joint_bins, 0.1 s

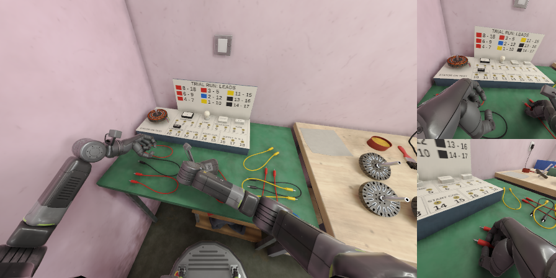R joints 36 -1 -65 82 -16 -106 138, 482 9 850, 48 15 -86, 30 -95 0, 3, tips 18 33 107, 18 60 108, 6 43 74, -10 40 66, -21 39 59. L joints 13 46 -6 111 68 -62 37, 463 232 991, 2 -67 -74, -100 -3 0, 11, tips 18 -28 106, 18 -66 108, 6 -43 74, -10 -40 66, -21 -39 60. Torso joints 362. Base. Head 0 45. Camera 75 3 1456, 70 0 -71, 0 -100 0

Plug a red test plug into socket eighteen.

128 128 128 128 128 128 128 0 128 129 128 128 127 128 128 128 128 128 128 128 128 128 128 128 128 128 128 128 128 128 29 128 128 128 128 128 128 128 128 128 128 128 128 128 128 128 128 128 128 128 128 128
